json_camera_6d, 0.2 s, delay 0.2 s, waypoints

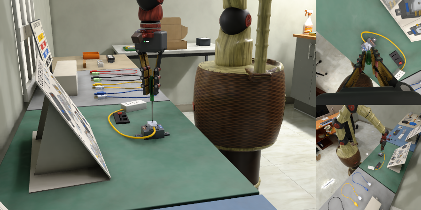R -20 -53 1078, 1 96 28, -90 -11 42, 15. Base. Camera 419, -1 -96 -29
{"arm": {"position": [-0.020, -0.053, 1.078], "rotation": [-0.434, 0.261, -0.862, -0.901, -0.113, 0.419], "gripper": 0.015}, "base": [0.000, 0.000, 0.000]}

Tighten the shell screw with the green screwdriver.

{"arm": {"position": [-0.018, -0.055, 1.078], "rotation": [0.419, 0.258, -0.871, -0.908, 0.131, -0.398], "gripper": 0.007}, "base": [0.000, -0.001, 0.000]}
